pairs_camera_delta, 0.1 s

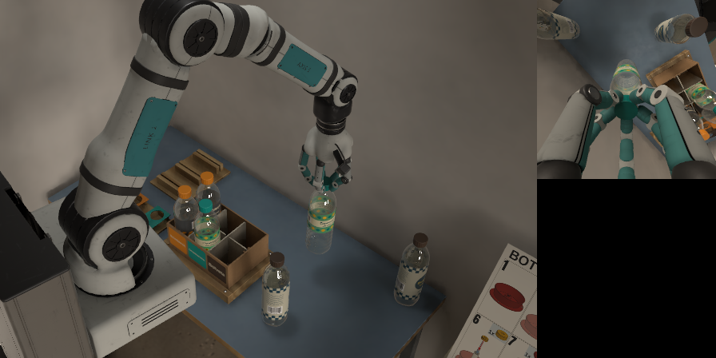R 124 4 1453, -2 74 67, -75 -45 48, 26, tips 0 -21 147, 20 -7 146, 12 16 146, -12 17 146, -20 -7 146. Base. Camera 1294, 2 -74 -67

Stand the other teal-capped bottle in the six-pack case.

position x=-50 y=-21 z=+4 rotation rx=-0.1 ry=-0.3 rz=+0.3 grip=-15 thumb thumb_x=+0 thumb_y=+11 thumb_z=-6 index index_x=-13 index_y=+4 index_z=-7 middle middle_x=-10 middle_y=-12 middle_z=-8 ring ring_x=+9 ring_y=-14 ring_z=-8 little little_x=+15 little_y=+5 little_z=-8
